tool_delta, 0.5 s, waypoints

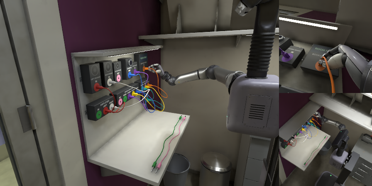R 63 186 1169, -97 -4 -24, -2 -98 22, 0, tips 16 33 104, 17 46 105, 5 38 53, -8 36 48. Base. Camera 534, -1 30 96, 100 4 0

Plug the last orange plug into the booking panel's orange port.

R499495507501500500500t499518492i500482491m500500500r500500499 B500500500
